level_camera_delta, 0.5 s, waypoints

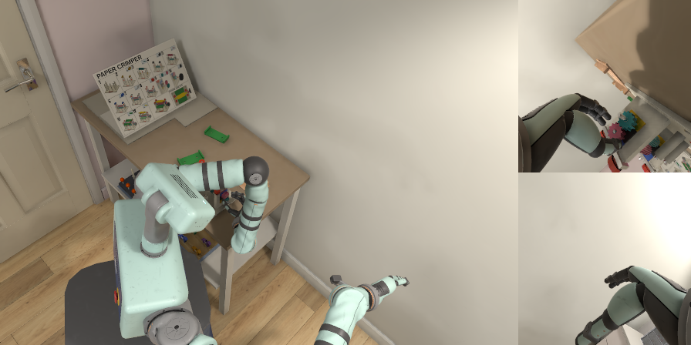R 445 1051 457, 44 88 20, 80 -48 37, 81, tips 13 -10 103, 18 89 104, 3 90 105. L 6 1279 891, -72 5 69, -70 -1 -72, 32, tips 13 -17 104, 20 -62 105, 5 -62 105. Base. Camera 1363, 7 78 62, 100 -9 0

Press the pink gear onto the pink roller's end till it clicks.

R500500500500500500500i500500500 L491500508500500500501t500501500i500500500m500499500 B500500500
